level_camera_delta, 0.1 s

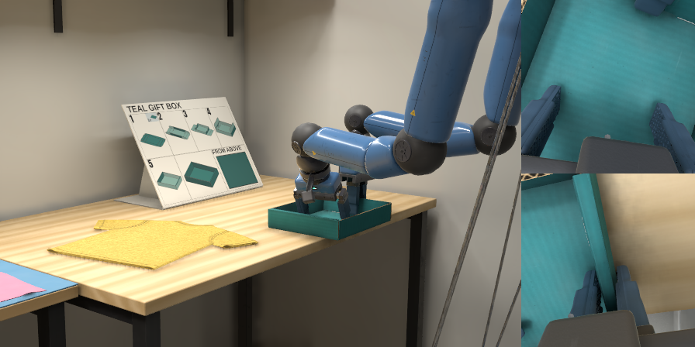R 239 396 1819, -2 100 -2, 61 2 79, 19. L 155 394 1716, 22 88 42, 89 0 -47, 93. Base. Camera 414, 0 17 99, 100 0 0

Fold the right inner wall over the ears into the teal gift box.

R502501504502501498490 L502510498499500501501 B500500500
